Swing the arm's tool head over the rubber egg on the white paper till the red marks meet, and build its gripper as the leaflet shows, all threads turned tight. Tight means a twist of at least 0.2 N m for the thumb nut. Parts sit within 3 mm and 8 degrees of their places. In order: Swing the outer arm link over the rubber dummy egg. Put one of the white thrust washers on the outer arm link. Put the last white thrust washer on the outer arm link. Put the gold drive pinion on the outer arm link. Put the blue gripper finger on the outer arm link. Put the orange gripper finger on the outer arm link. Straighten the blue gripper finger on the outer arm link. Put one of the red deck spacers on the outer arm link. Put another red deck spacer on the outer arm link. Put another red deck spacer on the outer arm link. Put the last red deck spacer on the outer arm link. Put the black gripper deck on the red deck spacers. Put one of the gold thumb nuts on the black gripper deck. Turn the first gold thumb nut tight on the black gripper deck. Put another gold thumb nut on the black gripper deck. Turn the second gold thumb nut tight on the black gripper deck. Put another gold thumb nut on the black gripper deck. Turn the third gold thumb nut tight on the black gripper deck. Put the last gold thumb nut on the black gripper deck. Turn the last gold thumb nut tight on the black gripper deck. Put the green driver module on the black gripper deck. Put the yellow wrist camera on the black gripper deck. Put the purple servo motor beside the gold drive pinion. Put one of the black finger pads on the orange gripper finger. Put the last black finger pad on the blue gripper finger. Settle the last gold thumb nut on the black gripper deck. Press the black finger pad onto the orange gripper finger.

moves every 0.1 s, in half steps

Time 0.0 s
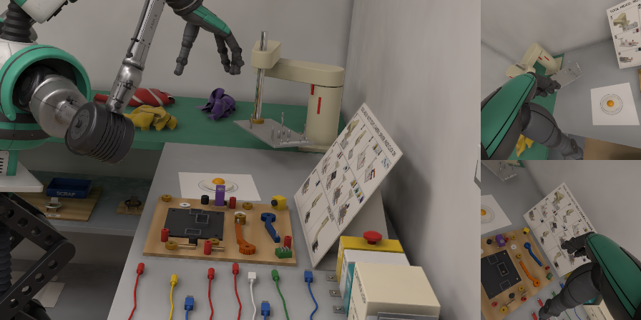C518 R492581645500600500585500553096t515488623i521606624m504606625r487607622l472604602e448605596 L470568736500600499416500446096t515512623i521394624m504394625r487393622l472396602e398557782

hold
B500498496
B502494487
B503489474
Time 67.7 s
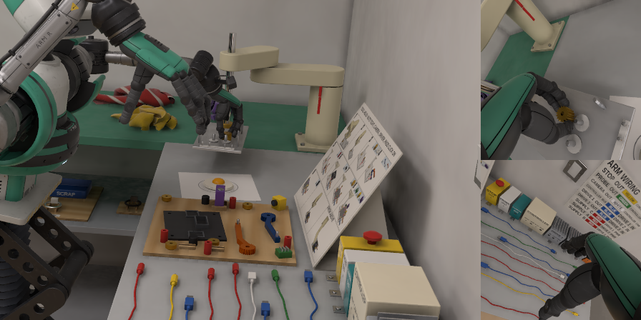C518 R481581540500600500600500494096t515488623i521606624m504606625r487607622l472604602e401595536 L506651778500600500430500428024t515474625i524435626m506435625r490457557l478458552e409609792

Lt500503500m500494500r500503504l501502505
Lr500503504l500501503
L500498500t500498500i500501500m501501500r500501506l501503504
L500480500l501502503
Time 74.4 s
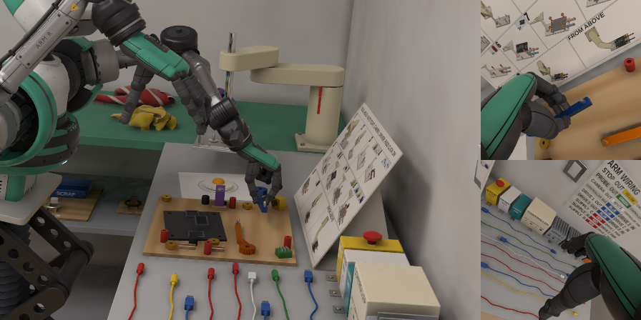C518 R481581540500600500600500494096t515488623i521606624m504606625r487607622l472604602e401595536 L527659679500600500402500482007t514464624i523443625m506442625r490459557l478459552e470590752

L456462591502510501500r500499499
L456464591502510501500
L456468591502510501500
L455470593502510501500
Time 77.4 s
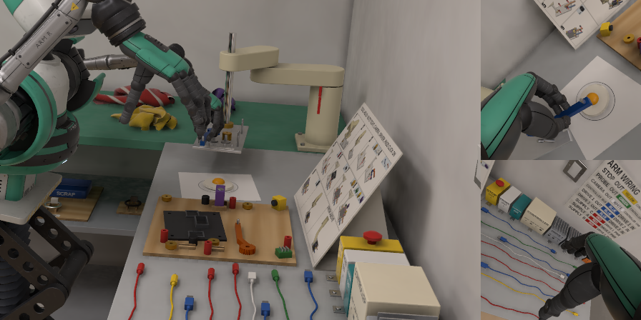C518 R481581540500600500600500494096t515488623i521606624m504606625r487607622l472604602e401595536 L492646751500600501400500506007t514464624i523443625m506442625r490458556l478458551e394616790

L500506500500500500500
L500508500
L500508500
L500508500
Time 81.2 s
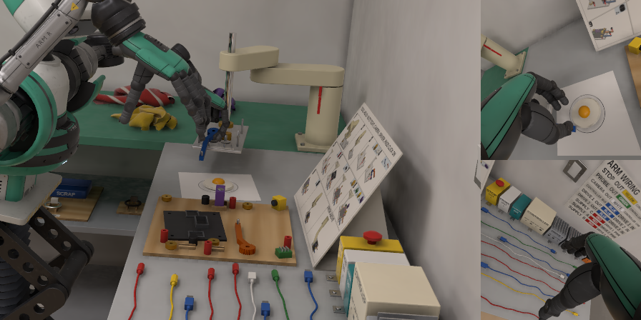C518 R481581540500600500600500494096t515488623i521606624m504606625r487607622l472604602e401595536 L496642735500600501412500453026t515474625i524433626m506433626r490460566l479461560e418603791

L510502464500460500500
L508502462500462500500e581456467
L508502462502462501500e581452461
L510500464502462501500
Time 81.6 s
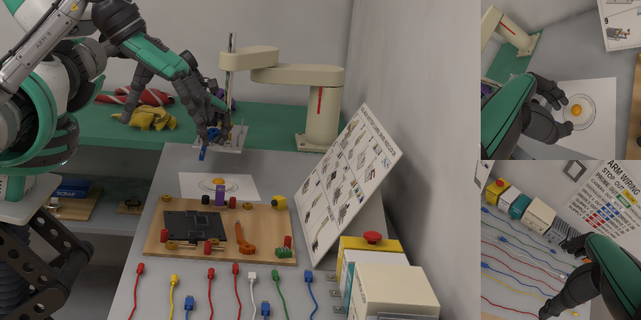C518 R481581540500600500600500493096t515488623i521606624m504606625r487607622l472604602e401595536 L498643728499600501428500430026t515474625i524433626m506433626r490460566l479461560e436593785

L511502462500462500500
L511502462500462500500
L508502462500462500500
L508502462500462500500e554468446
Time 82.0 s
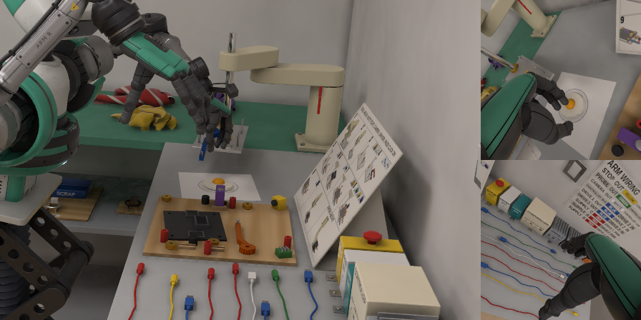C518 R481581540500600500600500494096t515488623i521606624m504606625r487607622l472604602e401595536 L500643719499600501451500413026t515474625i524433626m506433626r490460566l479461560e450587775

L508504462500462500500e548454438
L510504464500462500500e540448434
L510504464500462500500e533452436
L510504464500462500500e529458435
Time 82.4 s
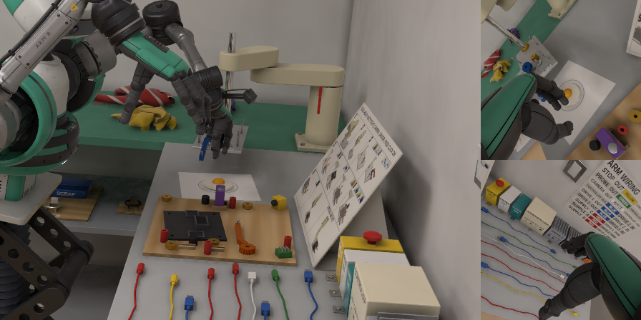C518 R481581540500600500600500493096t515488623i521606624m504606625r487607622l472604602e401595536 L502644712499600501477501403026t515474625i524433626m506433626r490460566l479461560e459578761

L510504464500462500500e529474438
L510506464500462500500e530490444
L508506462499462502500e526492446
L508506462498462499500e521488442
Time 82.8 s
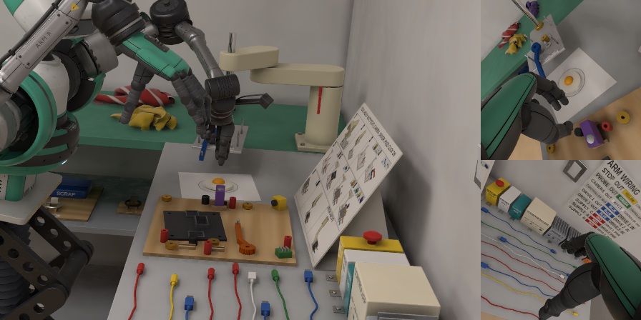C518 R481581540500600500600500494096t515488623i521606624m504606625r487607622l472604602e401595536 L504646704498600500505500400026t515474625i524433626m506433626r490460566l479461560e466574749

L510506461498462499500e521496444
L510508461500462500500
L510508461500462500500
L510510461500462500500
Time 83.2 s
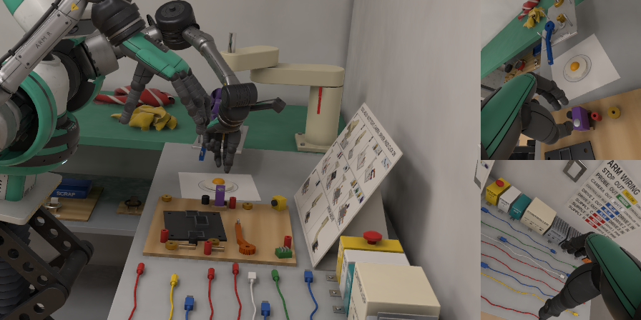C518 R481581540500600500600500494096t515488623i521606624m504606625r487607622l472604602e401595536 L506647695499600500533501406026t515474625i524433626m506433626r490460566l479461560e470575738

L511510459498462499500
L510510461498462499500
L510510461498462499500
L510512461500462500500
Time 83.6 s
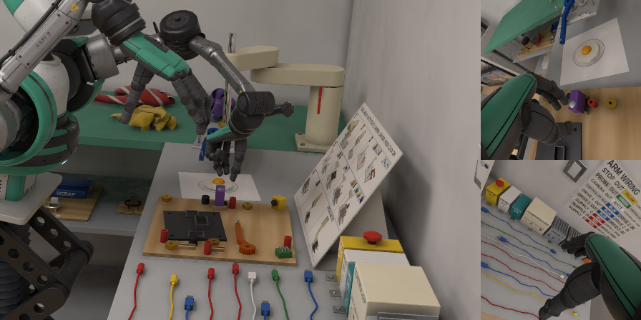C518 R481581540500600500600500494096t515488623i521606624m504606625r487607622l472604602e401595536 L508650686499600500559500419026t515474625i524433626m506433626r490460566l479461560e474579729

L511512459500464500500
L511512459498462499500
L508512460498462499500
L510512461500462500500
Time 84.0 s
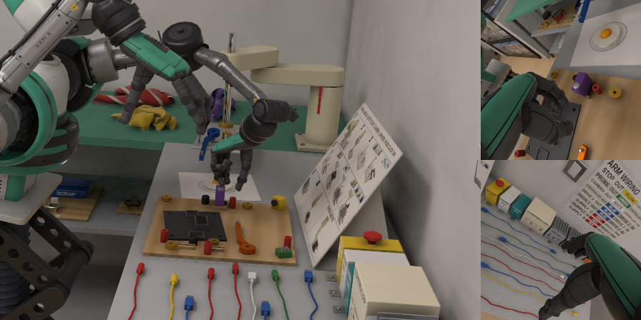C518 R481581540500600500600500494096t515488623i521606624m504606625r487607622l472604602e401595536 L511652678499600500579500438026t515474625i524433626m506433626r490460566l479461560e476585721

L510512461501462498500
L510514461500462497500
L508512460498462499500
L511512459498462499500
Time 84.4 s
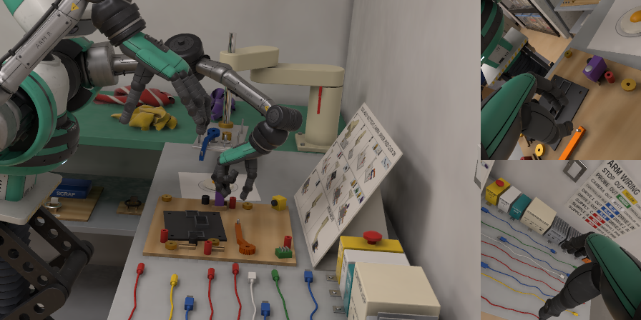C518 R481581540500600500600500494096t515488623i521606624m504606625r487607622l472604602e401595536 L513655669500600500593500463026t515474625i524433626m506433626r490460566l479461560e477590713

L510512461498462499500
L510514461498462499500
L510514461498462499500
L510514464500464500500
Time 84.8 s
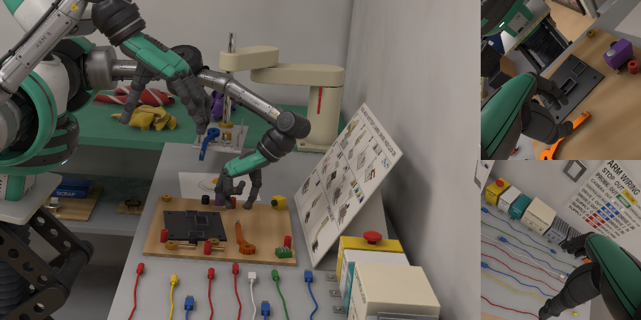C518 R481581540500600500600500494096t515488623i521606624m504606625r487607622l472604602e401595536 L515658661500600500600500491026t515474625i524433626m506433626r490460566l479461560e478596707

L508512470501466498500e499526489
L505518475500474497500e503528497
L504526483498486499500e500530494
L502522489498494499500e499522489
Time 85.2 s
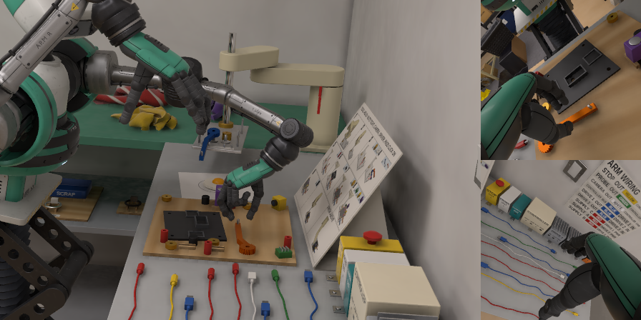C518 R481581540500600500600500494096t515488623i521606624m504606625r487607622l472604602e401595536 L516662656500600500600500506026t515474625i524433626m506433626r490460566l479461560e477602704

Le500510494
hold
L500500500
hold
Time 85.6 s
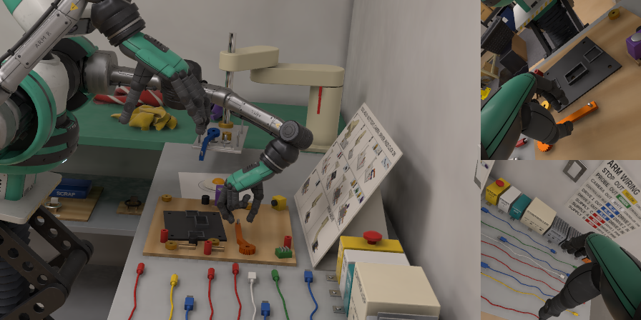C518 R481581540500600500600500494096t515488623i521606624m504606625r487607622l472604602e401595536 L516663656501600500600499507026t515474625i524433626m506433626r490460566l479461560e477603703

hold
L499516502
L500532503499500502500e500528497
L500538503e501536496
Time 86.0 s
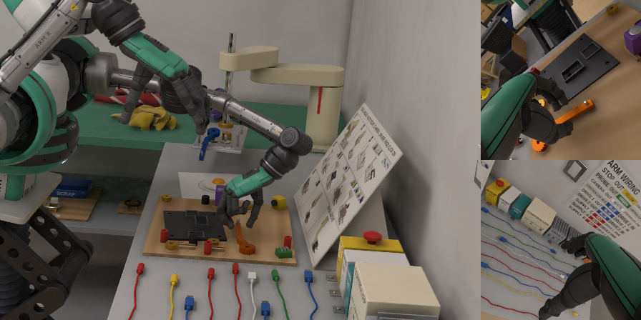C518 R481581540500600500600500494096t515488623i521606624m504606625r487607622l472604602e401595536 L516668656500600499600500507026t515474625i524433626m506433626r490460566l479461560e477606703

L500532500e498530496
L500518500e501516496
hold
hold
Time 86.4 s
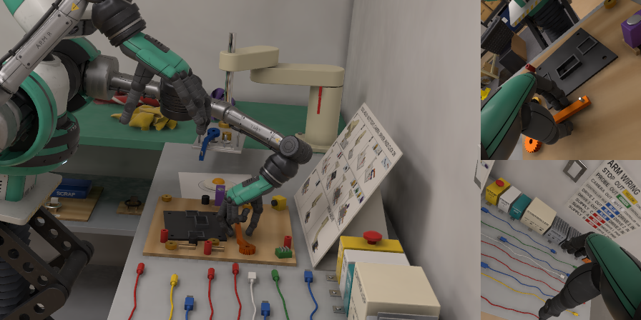C518 R481581540500600500600500494096t515488623i521606624m504606625r487607622l472604602e401595536 L516671656500600499600500507026t515474625i524433626m506433626r490460566l479461560e477610702

Lt500496500i500504500m500503500
Lt500494500i500506500m500506500
Li500506500
Lt500495500i500506500m500506500
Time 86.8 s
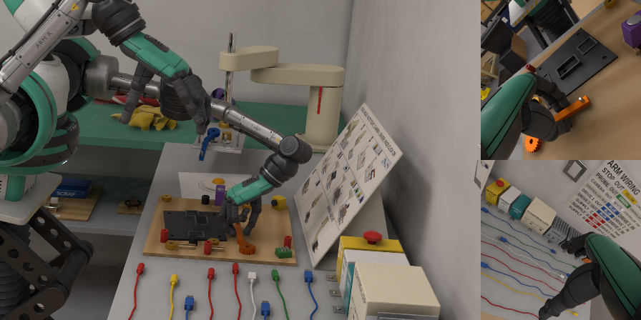C518 R481581540500600500600500494096t515488623i521606624m504606625r487607622l472604602e401595536 L517671656500600499600500507015t515469625i524438626m506439626r490460566l479461560e477610702

Lt500495500i500506500m500506500
Lt500495500i500506500m500506500
Lt500497500i500507500m500501500
Lt500494498i499504499m500503498
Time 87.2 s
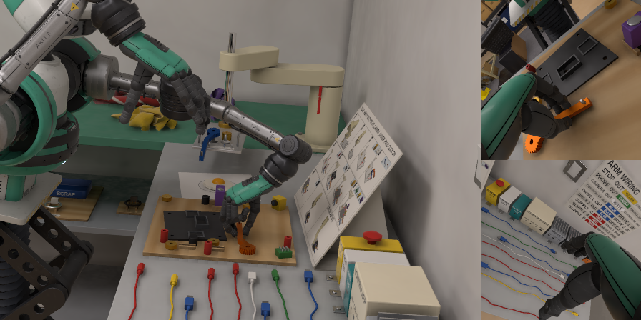C518 R481581540500600500600500494096t515488623i521606624m504606625r487607622l472604602e401595536 L516671656500600499600500507009t515467625i525443627m506442626r490460566l479461560e477610703

Lt501485495i498507497m500507496r500500497l500500498
Lt502477491i497510495m500511494l501500497
Lt503476491i497511495r500500497
Lt503476491i497512495m499512495r500500497l501499497
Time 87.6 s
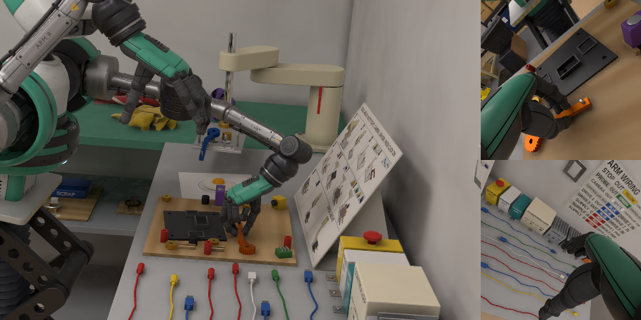C518 R481581540500600500600500494096t515488623i521606624m504606625r487607622l472604602e401595536 L517671656500600499600500507007t515465624i524443626m507443625r490460563l479461557e477610703

Lr500500497
Lr500500497l500500498
Lr500500497l500500498
L499496502
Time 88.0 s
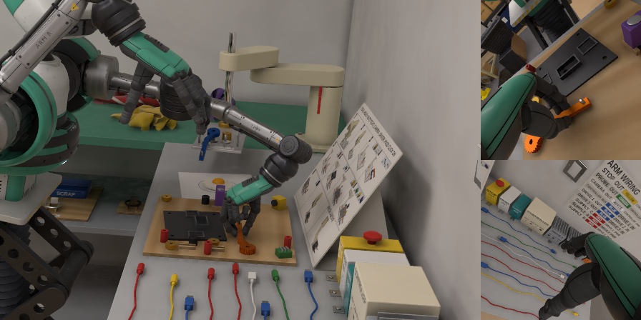C518 R481581540500600500600500494096t515488623i521606624m504606625r487607622l472604602e401595536 L516671656500600499600500507006t515465624i523443626m506443626r490460560l479460554e477610703

L499480504500502500500r500499497l500499498
L499464507500506500500
L498464517500516500500
L496476526500528500500r499499499l500499499
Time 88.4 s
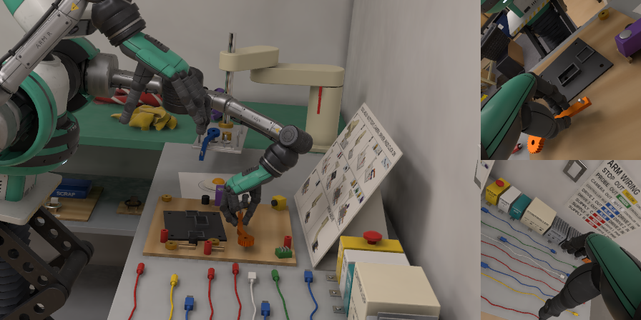C518 R481581540500600500600500494096t515488623i521606624m504606625r487607622l472604602e401595536 L516665659500600499600500499006t515465625i523443626m506443626r491459557l479459552e478607705

L497482531502536501500
L497482534502538501500
L497482537500538500500r500499499l500499499
L497482537500538500500
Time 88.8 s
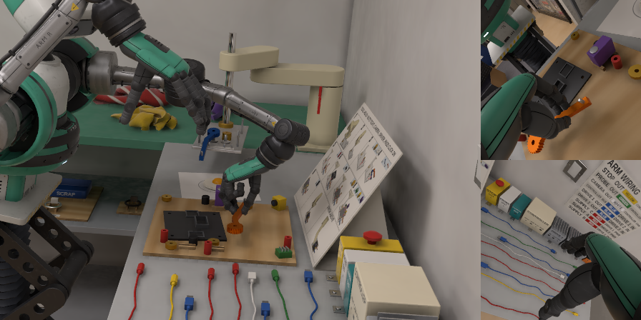C518 R481581540500600500600500494096t515488623i521606624m504606625r487607622l472604602e401595536 L516662666500600499596500471006t515465625i523443626m506443626r490458556l478458551e478604709

L496482536500538500500
L496482536500538500500
L496484536502538501500e499470526
L496482536502538501500e498468527
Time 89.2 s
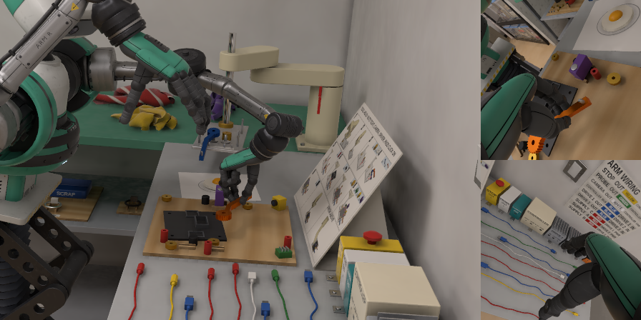C518 R481581540500600500600500494096t515488623i521606624m504606625r487607622l472604602e401595536 L515658673500600500584500445006t515465625i523443626m506443626r490458556l478458551e479599715

L496482536502538501500e498470527
L496482536500536500500e497464529
L496482536500536500500e493456526
L496482536502538501500e491462529
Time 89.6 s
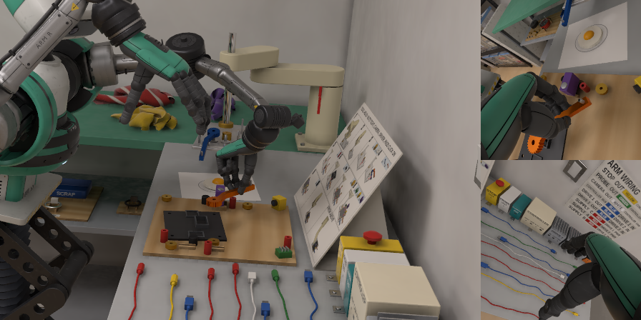C518 R481581540500600500600500494096t515488623i521606624m504606625r487607622l472604602e401595536 L514655681500600500566500425006t515465625i523443626m506443626r490458556l478458551e478591721

L496482536502538501500e488456526
L496484536500538500500e486446522
L496484536500538500500e480444523
L496484536502538501500
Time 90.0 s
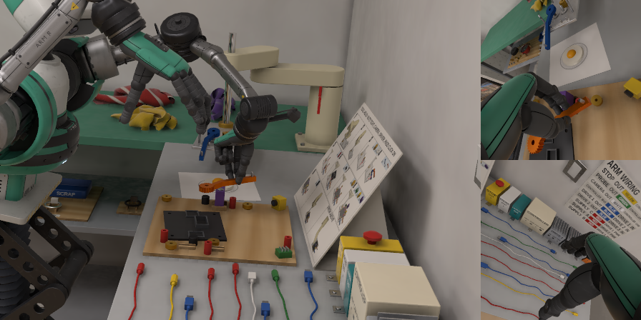C518 R481581540500600500600500494096t515488623i521606624m504606625r487607622l472604602e401595536 L513651689500600500542500409006t515465625i523443626m506443626r490458556l478458551e475580727

L496486536502538501500
L498482536500536500500
L496486536500536500500
L496484536500538500500
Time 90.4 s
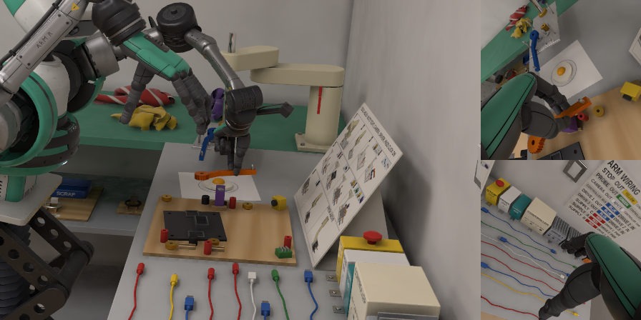C518 R481581540500600500600500494096t515488623i521606624m504606625r487607622l472604602e401595536 L512648696500600500515500401006t515465625i523443626m506443626r490458556l478458551e471576735

L496486536500538500500
L496486536502538501500
L494486537502538501500
L496488539500538500500
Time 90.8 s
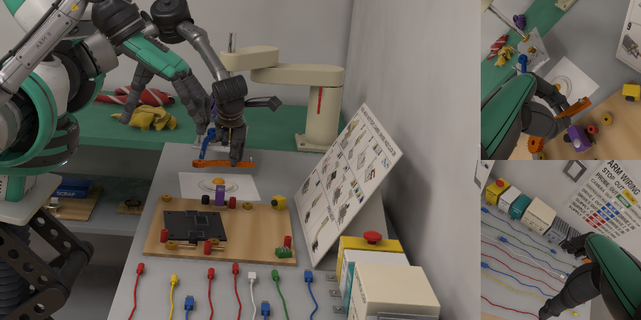C518 R481581540500600500600500494096t515488623i521606624m504606625r487607622l472604602e401595536 L511646704500600500487500401006t515465625i523443626m506443626r490458556l478458551e466572745

L496488539500536500500e468486549
L496486539500536500500e469496552
L494486537502538501500e466504558
L494490537502538501500
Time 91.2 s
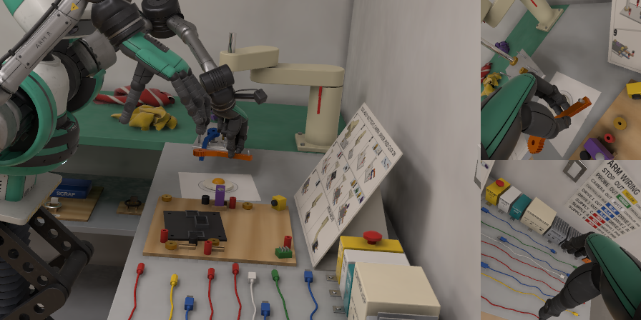C518 R481581540500600500600500494096t515488623i521606624m504606625r487607622l472604602e401595536 L510643712500600501460501408006t515465625i523443626m506443626r490458556l478458551e459572757

L496490539500538500500
L496490539500538500500
L496488539500536500500i499511496m499512494r500499500
L496490539500536500500
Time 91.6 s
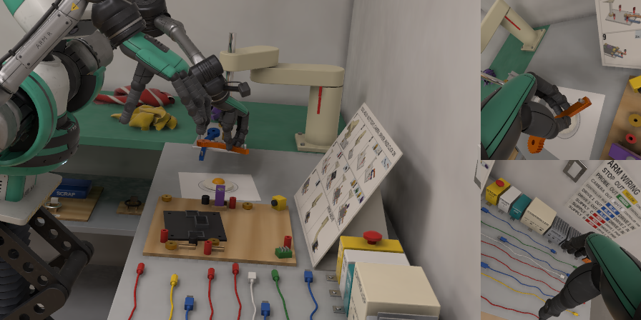C518 R481581540500600500600500494096t515488623i521606624m504606625r487607622l472604602e401595536 L510641721500600501437500423006t515465625i524444626m506443626r490457556l478458551e450574769

L496490539500538500500e449548562
L496492539501538498500e447560562
L495492540501538498500e443560554
L496492539500538500500
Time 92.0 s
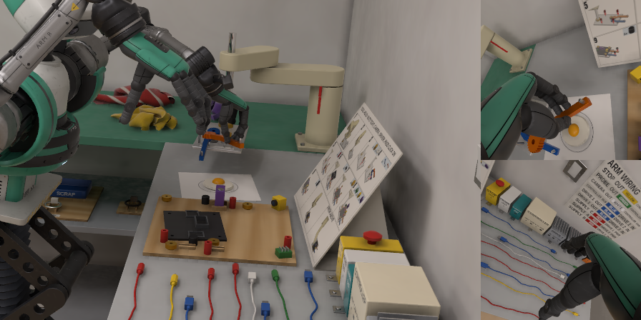C518 R481581540500600500600500494096t515488623i521606624m504606625r487607622l472604602e401595536 L509640729501600501417501444006t515465625i525444626m506443626r490457556l478458551e438585782

L496492539500538500500
L496492539500538500500
L496492539502538501500
L496492539502538501500
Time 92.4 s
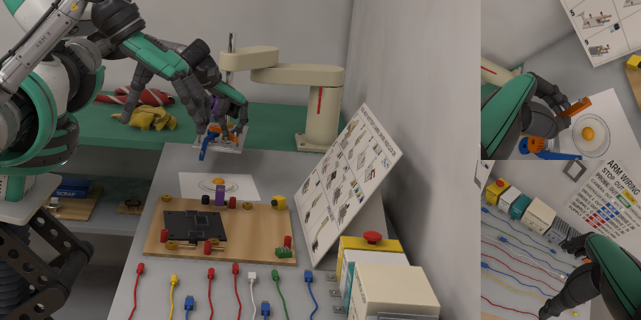C518 R481581540500600500600500494096t515488623i521606624m504606625r487607622l472604602e401595536 L508638737500600502405501469006t515465625i525444626m506443626r490457556l478458551e425596789

L496492536500538500500
L497494534498538499500
L497500531501536498500
L497504529501536498500
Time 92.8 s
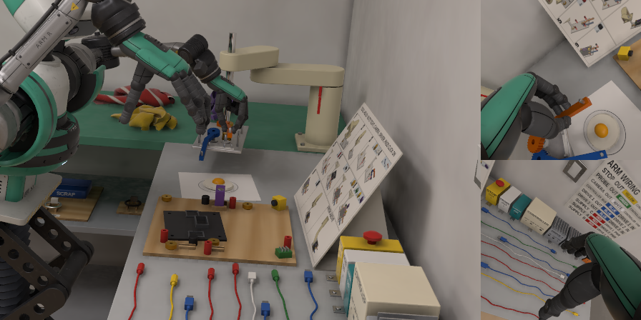C518 R481581540500600500600500494096t515488623i521606624m504606625r487607622l472604602e401595536 L507638744501600502400501496006t515465625i525444626m506443626r490457556l478458551e415605792

L496510526500530500500
L498516524500520500500
L497528519500510500500
L498534511
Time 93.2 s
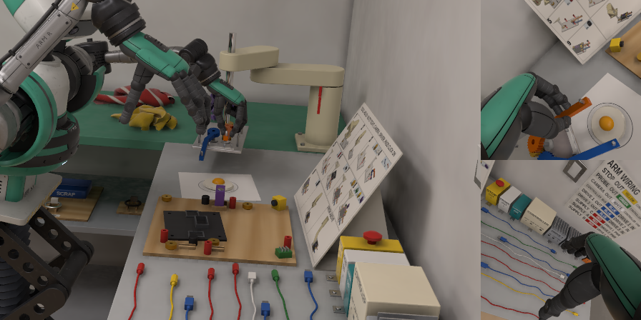C518 R481581540500600500600500494096t515488623i521606624m504606625r487607622l472604602e401595536 L507642749501600501400501509006t515465625i525444626m506443626r490457556l478458551e409610792

L499524504
L499508502
hold
L500498500
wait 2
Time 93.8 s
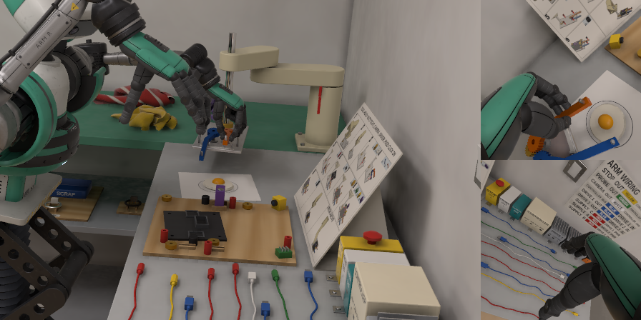C518 R481581540500600500600500494096t515488623i521606624m504606625r487607622l472604602e401595536 L507645749501600501400501509006t515465625i525444626m506443626r490457556l478458551e408611792

L500504500507498498500
L500508500511496496500
L500506500508496497500
hold
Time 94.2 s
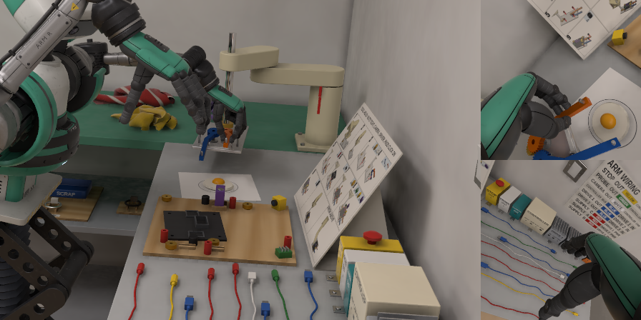C518 R481581540500600500600500494096t515488623i521606624m504606625r487607622l472604602e401595536 L507646749503600506400503507006t515465625i525444626m506443626r490457556l478458551e409611792

Lt504476490
hold
hold
L498500499
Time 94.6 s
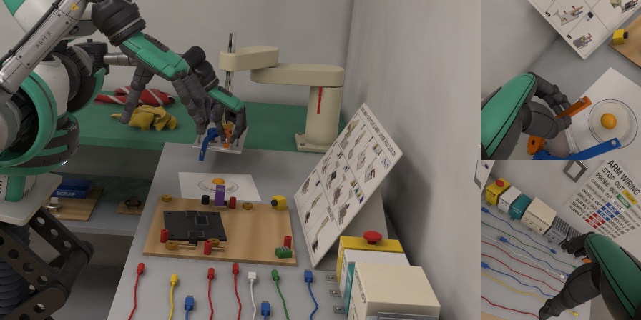C518 R481581540500600500600500494096t515488623i521606624m504606625r487607622l472604602e401595536 L507646749503600507400503506006t516464624i525443626m506443626r490457556l478458551e409611792

L497502497
L498504499
L500504500
L500506500
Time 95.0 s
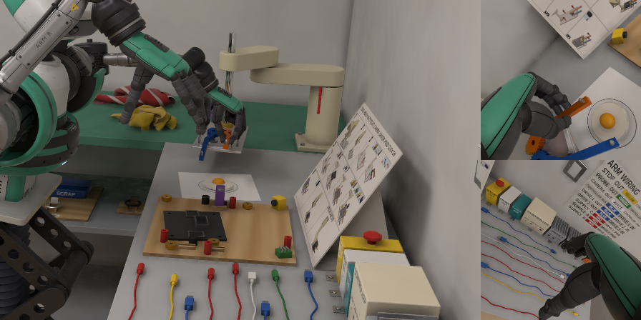C518 R481581540500600500600500494096t515488623i521606624m504606625r487607622l472604602e401595536 L507647749503600507400503506006t516464624i525443626m506443626r490457556l478458551e409611792

L498508499
L498508499
L500508500
L499508502
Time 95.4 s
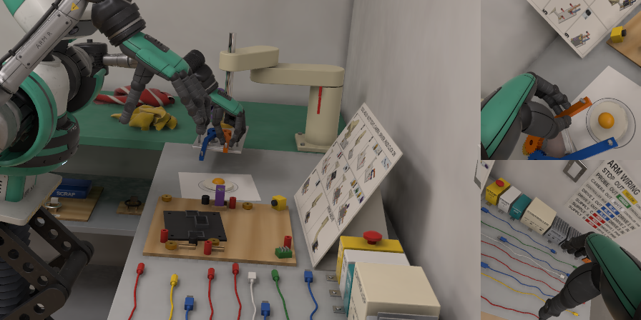C518 R481581540500600500600500494096t515488623i521606624m504606625r487607622l472604602e401595536 L507648749503600507400503507006t516464624i525443626m506443626r490457556l478458551e408611792

L499510502i497512495
L500510500
L500508500
L500506500499500502500
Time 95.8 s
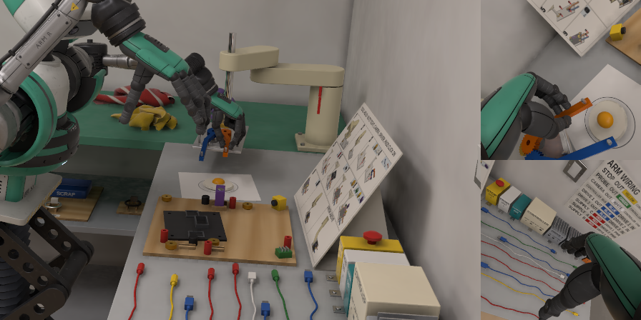C518 R481581540500600500600500494096t515488623i521606624m504606625r487607622l472604602e401595536 L507650749503600507400503507006t516464624i525443626m506443625r490457556l478458551e408611792

L499506502
L499506502
L500504500
L498502499
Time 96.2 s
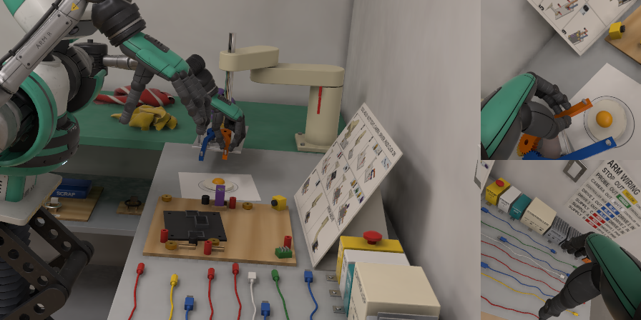C518 R481581540500600500600500494096t515488623i521606624m504606625r487607622l472604602e401595536 L507651749503600507400502507006t516465624i525443626m506443625r490457556l478458551e408611792

hold
hold
L500496503494500500500
L499490504486500501500
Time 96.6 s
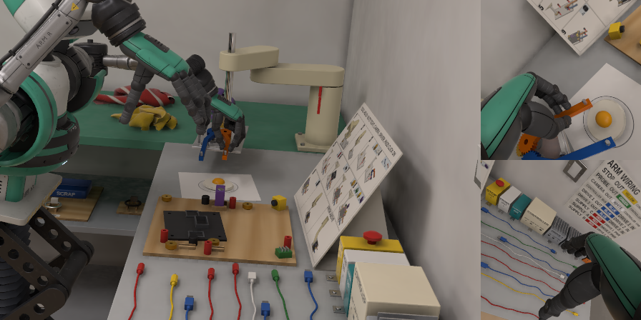C518 R481581540500600500600500494096t515488623i521606624m504606625r487607622l472604602e401595536 L506651749502600505400502507006t516465624i525443626m506443625r490457556l478458551e408611792

L500486506483502501500
L500486506483502501500
L500486506485500503500t503477491m500511495
L500486506485500503500
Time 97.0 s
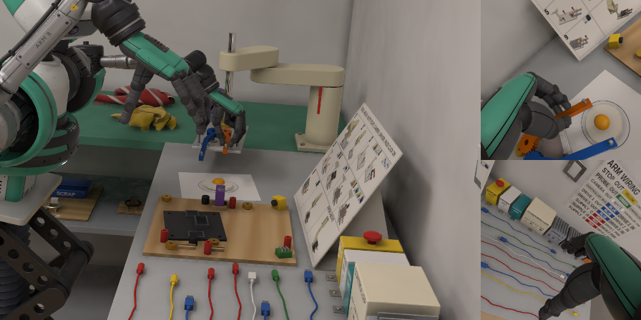C518 R481581540500600500600500494096t515488623i521606624m504606625r487607622l472604602e401595536 L506648750501600494400502507006t516465624i525443626m506443625r490457556l478458551e406613792

L500488506483502501500
L499488504483502501500
hold
hold
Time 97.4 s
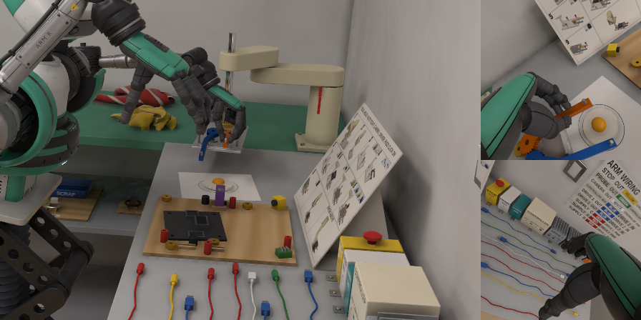C518 R481581540500600500600500494096t515488623i521606624m504606625r487607622l472604602e401595536 L506646750500599484400502508006t516465624i525443626m507443625r490457556l478458551e404614792

hold
hold
L503500500502500501500
L503500500503502500500
hold
